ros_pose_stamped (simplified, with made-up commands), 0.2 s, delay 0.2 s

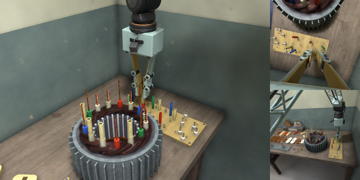R 913 -287 96, 0 0 -100, 100 9 0, 21. Camera 467 335 565, 52 -67 -52, -79 -61 -1
pose: {position: {x: 0.9125, y: -0.2868, z: 0.0959}, orientation: {x: 0.676, y: 0.737, z: 0.001, w: 0.001}}
gripper: {position: 0.0207}

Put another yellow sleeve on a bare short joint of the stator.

pose: {position: {x: 0.9127, y: -0.2869, z: 0.0688}, orientation: {x: 0.676, y: 0.737, z: 0.001, w: 0.001}}
